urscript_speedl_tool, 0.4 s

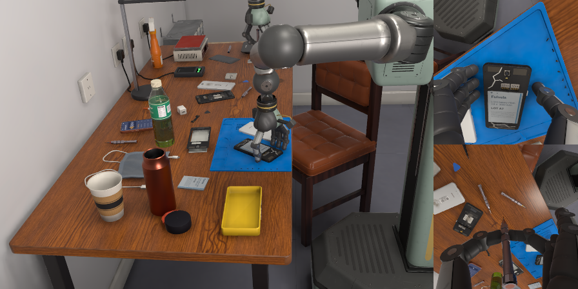R 110 557 1692, 1 100 0, 79 -1 -61, 5, tips 0 -13 129, 23 81 144, 0 10 131, -23 81 144. L 102 750 1258, 1 100 2, -69 2 -72, 83, tips 0 51 145, 23 -50 146, 0 -50 146, -23 -50 146. Base. Camera 770, -4 49 87, 100 8 0

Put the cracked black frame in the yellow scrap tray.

speedl(in_tool([0.000, 0.000, 0.000, 0.00, 0.00, 0.00]), a=5) # right
rq_move(255) # right
set_thumb([0.000, 0.000, 0.000]) # right
set_index([0.000, 0.000, 0.000]) # right
set_middle([0.000, 0.000, 0.000]) # right
set_ring([0.000, 0.000, 0.000]) # right
speedl(in_tool([0.001, -0.001, 0.000, -0.01, 0.00, 0.00]), a=5) # left
rq_move(119) # left
set_thumb([0.000, -0.021, 0.000]) # left
set_index([0.000, 0.024, 0.000]) # left
set_middle([0.000, 0.024, 0.000]) # left
set_ring([0.000, 0.024, 0.000]) # left
set_base([0.000, 0.000, 0.000])
